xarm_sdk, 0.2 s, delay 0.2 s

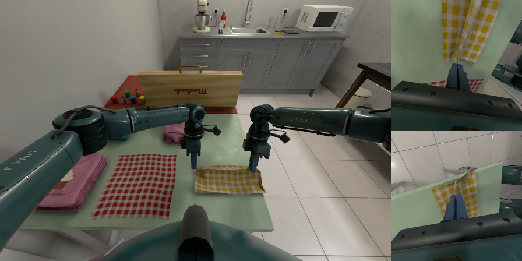R 436 -216 854, -35 1 -94, -94 1 35, 2. L 447 6 855, -35 0 -94, -94 1 35, 2. Base. Head 0 43. Camera 112 0 1348, 73 0 -68, 0 -100 0
right.set_servo_cartesian([435.8, -216.1, 853.6, 159.2, 0.3, -90.8])
right.set_gripper_position(18)
left.set_servo_cartesian([447.3, 5.9, 854.9, 159.6, -0.2, -90.8])
left.set_gripper_position(14)
base.move(0.0, 0.0, 0.0)
head.move(-0.1, 43.1)

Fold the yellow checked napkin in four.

right.set_servo_cartesian([460.2, -217.1, 822.5, 151.7, 0.3, -90.9])
right.set_gripper_position(39)
left.set_servo_cartesian([455.7, 6.2, 822.3, 152.0, 0.0, -90.9])
left.set_gripper_position(38)
